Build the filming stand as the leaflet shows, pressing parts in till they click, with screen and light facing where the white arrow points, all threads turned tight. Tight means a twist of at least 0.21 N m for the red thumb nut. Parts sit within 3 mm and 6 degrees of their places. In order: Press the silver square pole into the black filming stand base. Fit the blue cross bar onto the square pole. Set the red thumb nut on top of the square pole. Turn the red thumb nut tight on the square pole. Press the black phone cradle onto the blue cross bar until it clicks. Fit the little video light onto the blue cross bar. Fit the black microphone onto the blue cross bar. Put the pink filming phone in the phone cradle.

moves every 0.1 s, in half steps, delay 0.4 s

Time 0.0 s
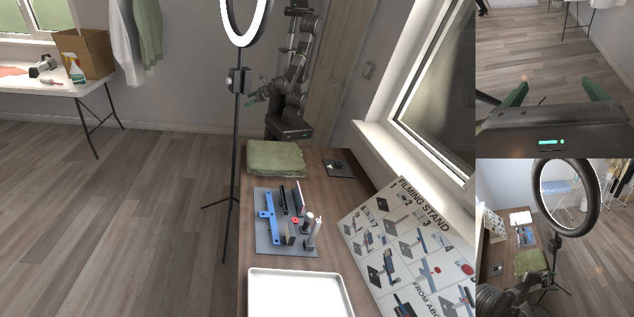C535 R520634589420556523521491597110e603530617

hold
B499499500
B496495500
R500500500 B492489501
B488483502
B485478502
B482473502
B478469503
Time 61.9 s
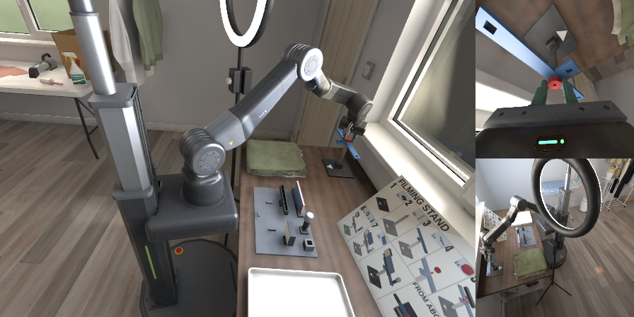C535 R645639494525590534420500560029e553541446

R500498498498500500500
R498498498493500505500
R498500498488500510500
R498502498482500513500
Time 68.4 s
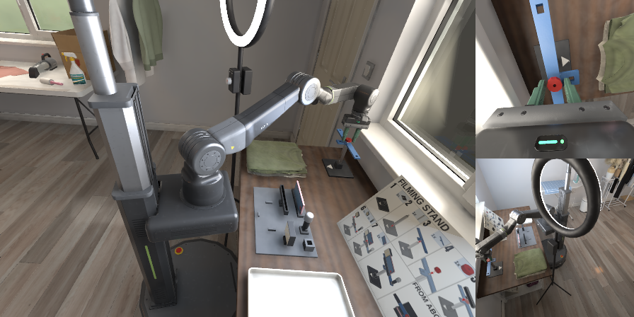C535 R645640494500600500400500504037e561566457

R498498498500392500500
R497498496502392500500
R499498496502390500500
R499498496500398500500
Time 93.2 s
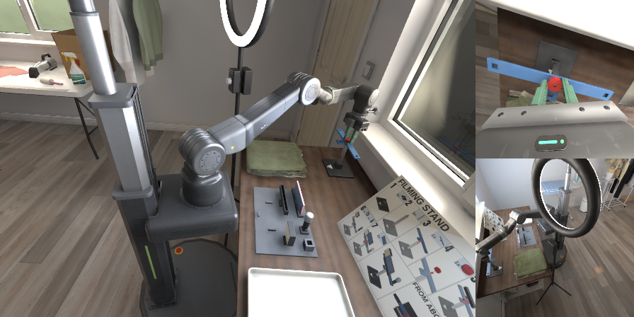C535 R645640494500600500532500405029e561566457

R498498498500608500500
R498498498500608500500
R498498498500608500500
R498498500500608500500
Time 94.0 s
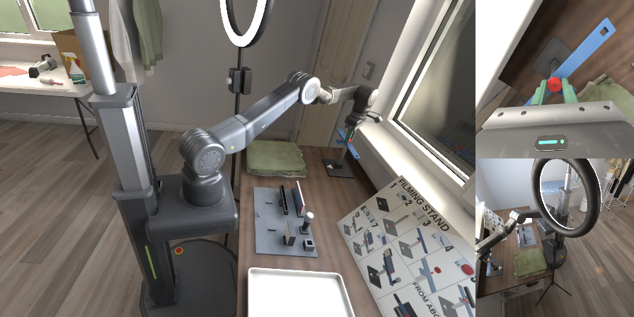C535 R645640494500600500421500439029e561565457

R498498500500608500500
R498498500500608500500
R498498500502608500500
R500498500502608500500
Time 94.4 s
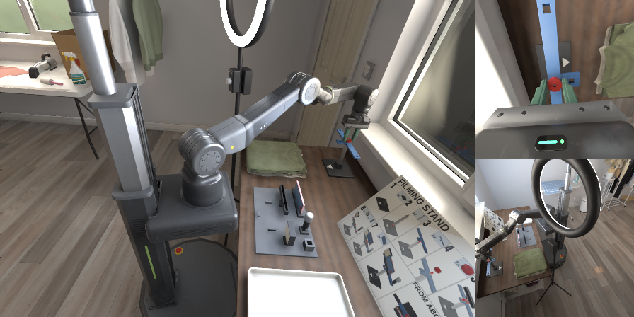C535 R645640494500600500401500516029e561566457

R500498500502608500500
R500498500502608500500
R500496500502608500500
R500496500502610500500
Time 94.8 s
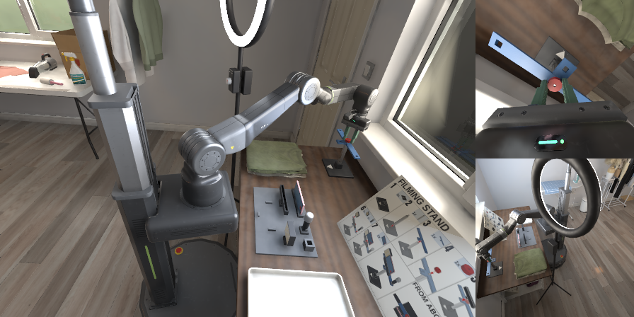C535 R645640494500600500444500583029e561565457

R500496500502610500500
R500496498502608500500
R500496498502608500500
R500496498500608500500
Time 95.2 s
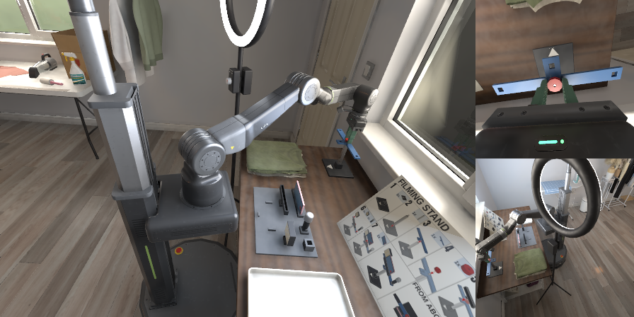C535 R645640494500600500522501598029e561566457

R498496498500608498500
R498496498500610498500
R500496498500586500500
R498496498502544500500
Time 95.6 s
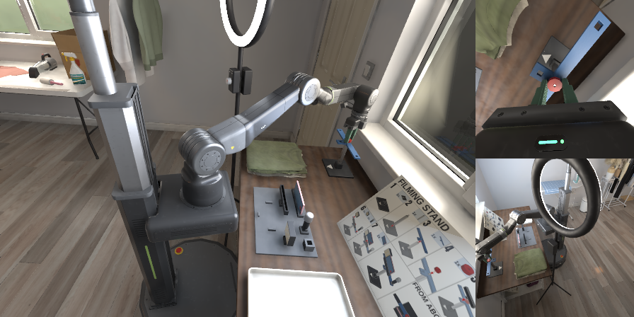C535 R645640494499600500586501551029e561566457

hold
hold
R497496496500500500510
hold
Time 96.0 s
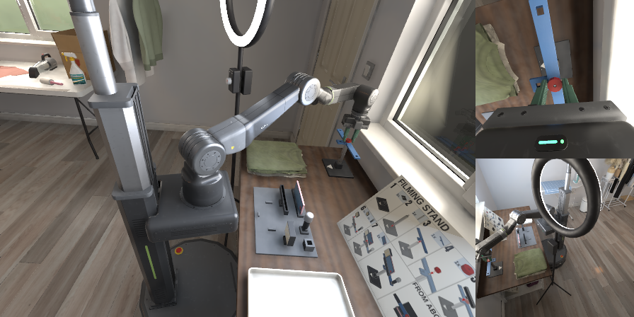C535 R645640494499600500598500480029e561566457

hold
hold
hold
R500500498
hold
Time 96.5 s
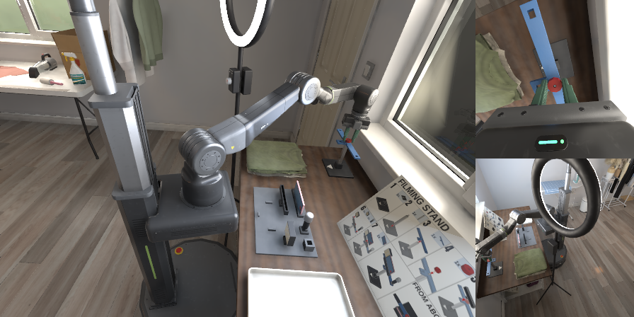C535 R645640494500600501597500475028e561565457

hold
hold
R498498498500500500462
hold
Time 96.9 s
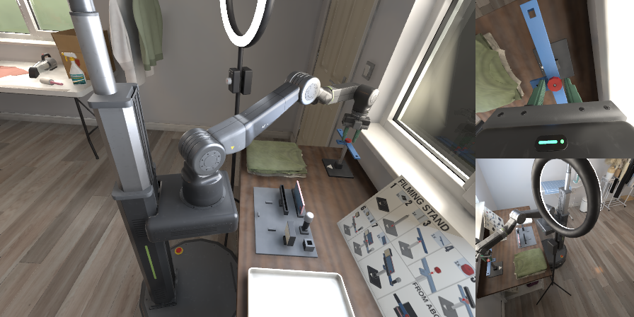C535 R645640494500600500597500474038e561566457

hold
hold
hold
hold
R497498496500514500500
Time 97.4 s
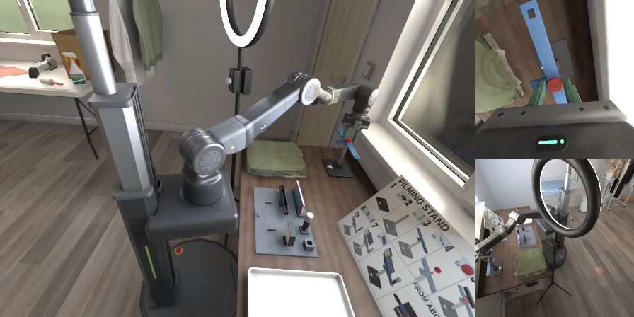C535 R645640494500600500597500474029e561566457

R497498496500542500500
R497498496500548500500
hold
R498498498500508500500
hold
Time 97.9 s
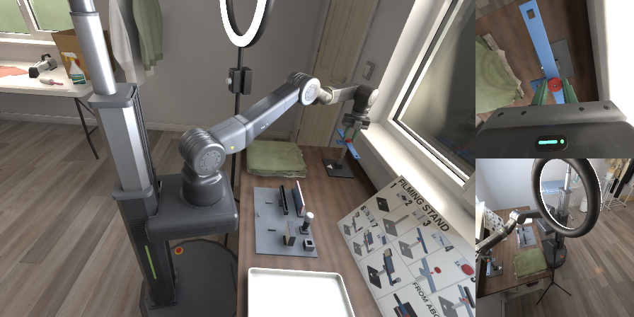C535 R645640494500600500596500471028e561566457

R498498498500504500500
hold
hold
R498498498500502500510
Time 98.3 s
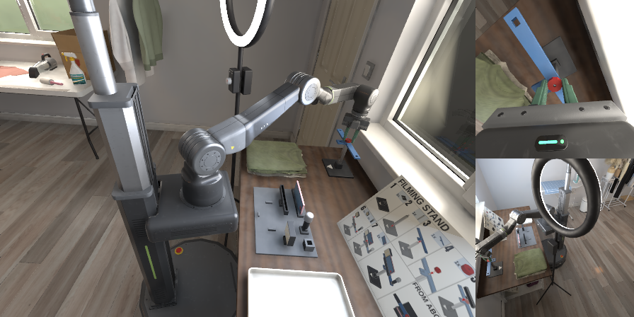C535 R645640494500600500588500453028e561566457

hold
hold
hold
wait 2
R497498496500456500500
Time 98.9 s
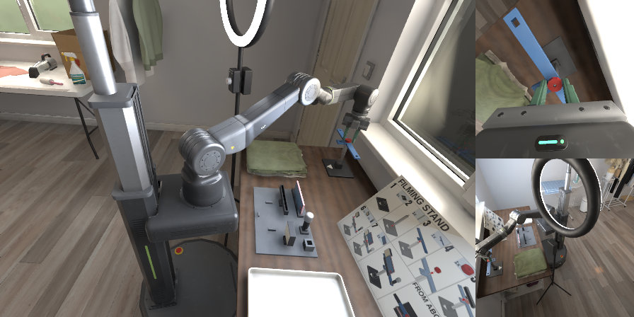C535 R645640494500600500588500452038e561566457

R497498496500410500500
R500496498502394500500
R500496498502394500500
R497498496500392500500
R497498496500392500500
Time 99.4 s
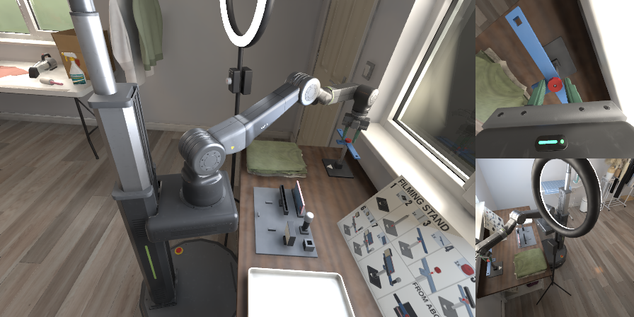C535 R645640494500600500593500463038e561566457

R498498498500392500500
R498498498500392500500
R498498498500392500500
R497498496502392500500
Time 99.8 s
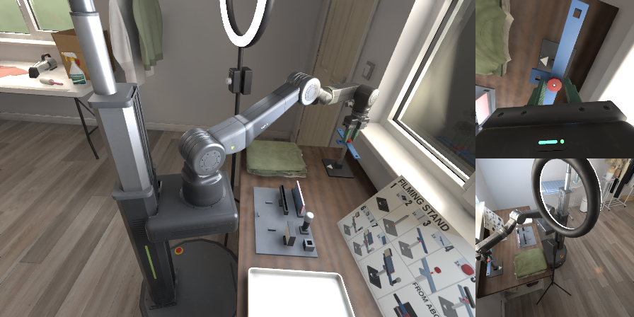C535 R645640494500600500591500541038e561566457

R497498496502392500500
R500498498500392500500
R500498498500392500500
R498498498500392500500
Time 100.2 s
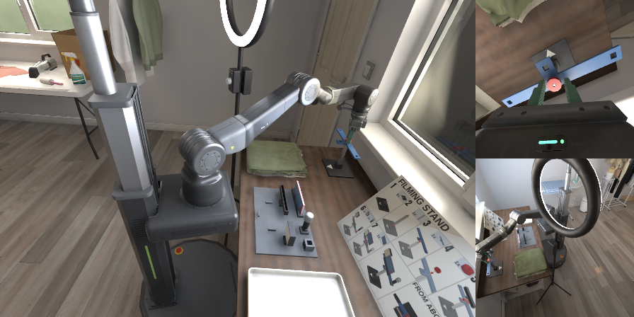C535 R645640494500600500533500595038e561566457

R497496496500392498500
R498498498500392498500
R498498498500392500500
R497496496500400500500
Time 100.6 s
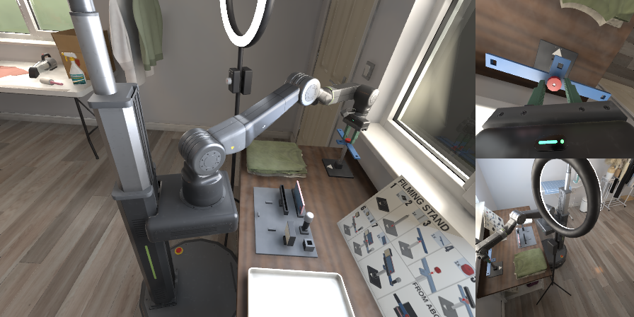C535 R645640494499600500454500589038e561566457

R497478492502438500500
R492462489502478500500
R483462472504496499500
R470476454506500499500
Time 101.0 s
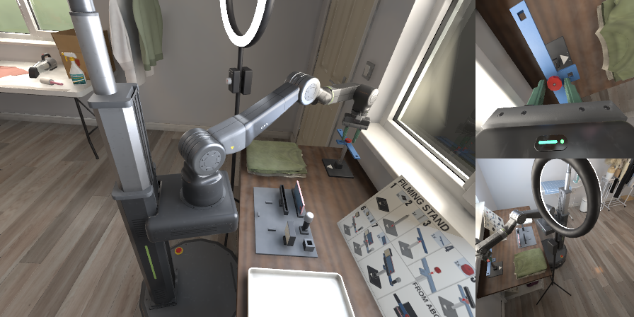C535 R645640494500600500404500527038e561566457

R455492437510502500500
R439508427512502500496
R429518427512502500500
R420524434514500500500
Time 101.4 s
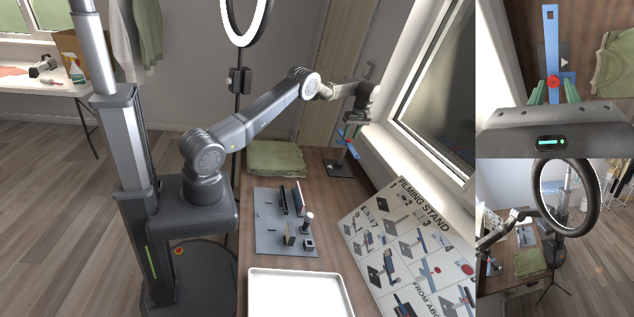C535 R643635491500600502400500499038e559559455

R416528437514500500500
R414528437512502502500
R417528439512502502500
R417528439512500500500
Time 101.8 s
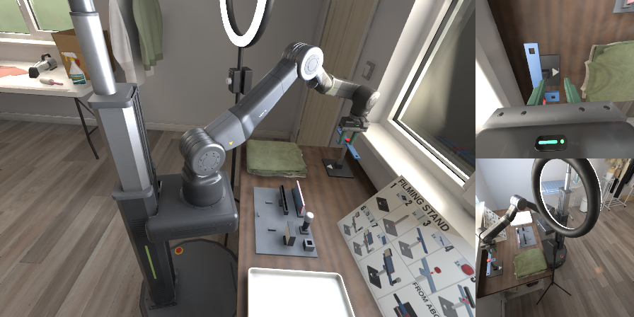C535 R632636477500600510400500501034e551538444

R417528439512500500500
R417528439514500500500
R417528439514500502500
R417526439512500502500
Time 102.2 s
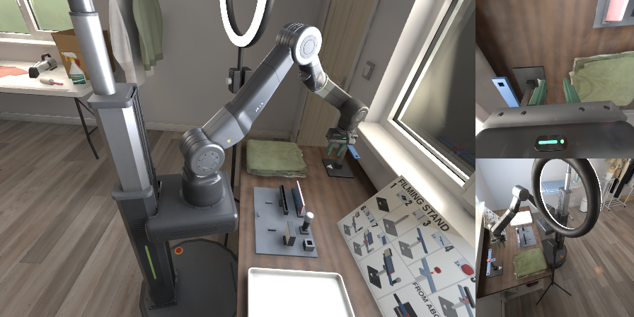C535 R614642464500598520400500501034e544525435

R417526439512502500500
R418526437512502500500
R418528435512500500500
R420526436514500500500
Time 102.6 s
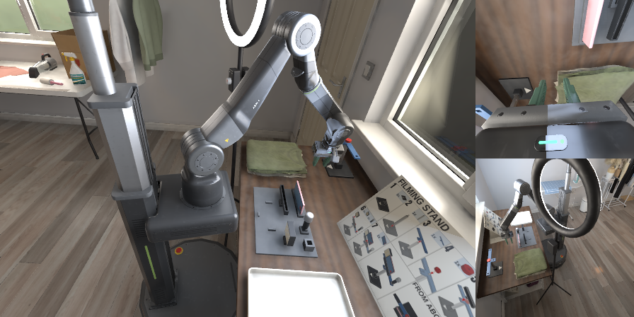C535 R596649451501595530400500501034e539518426

R423524438514500502500
R427522441512500502500
R439518451508500501500
R451514464506500499500
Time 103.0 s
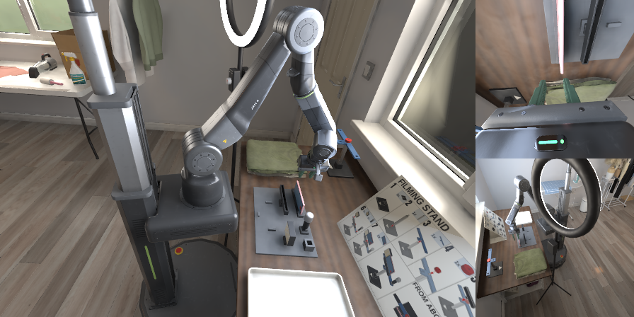C535 R578655437501592539400500502034e538516417

R467510475504500499500
R481506485504500501500
R491502493
hold
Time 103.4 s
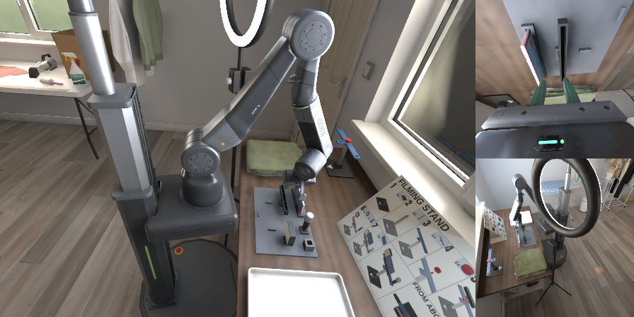C535 R564660424501588548400500503034e542517405

hold
R498498500
hold
hold
